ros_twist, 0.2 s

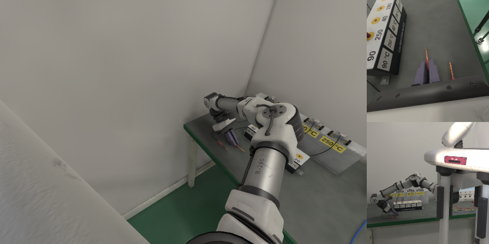R 752 103 15, -21 -72 -66, -96 28 0, 8. Base. Camera 238 46 579, 60 41 -69, 56 -83 0

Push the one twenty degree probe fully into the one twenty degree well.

twist: {linear: {x: 0.000, y: 0.000, z: 0.000}, angular: {x: 0.00, y: 0.00, z: 0.00}}
gripper: {position: 0.000}
cmd_vel: {linear: {x: 0.000, y: 0.000}, angular: {z: 0.00}}
